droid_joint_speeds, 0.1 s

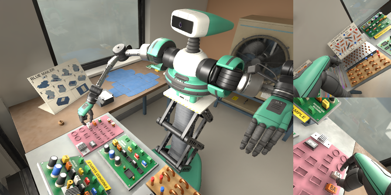R joints 74 74 -96 97 53 -35 44, 515 -374 47, 0 0 -100, 100 1 0, 11, tips 15 28 125, 15 66 126, 6 43 74, -10 40 66, -21 39 59. L joints 112 115 -69 130 99 -88 16, 296 420 394, 0 -1 -100, -100 0 0, 96, tips 15 12 123, 21 -106 124, 4 -106 125, -13 -107 122, -28 -104 102. Torso joints 308. Base. Camera 775 449 783, -56 -60 -57, -73 69 0

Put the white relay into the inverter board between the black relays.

[-0.11, -0.07, -0.01, -0.09, -0.13, 0.08, 0.15, 0.89, 0.000, 0.000, 0.000, 0.000, 0.000, 0.000, 0.000, 0.000, 0.000, 0.000, 0.000, 0.000, 0.000, 0.000, 0.000, 0.00, 0.00, 0.00, 0.00, 0.00, 0.00, 0.00, 0.00, 0.000, 0.000, 0.000, 0.000, 0.000, 0.000, 0.000, 0.000, 0.000, 0.000, 0.000, 0.000, 0.000, 0.000, 0.000, 0.000, 0.000, 0.000, 0.00]
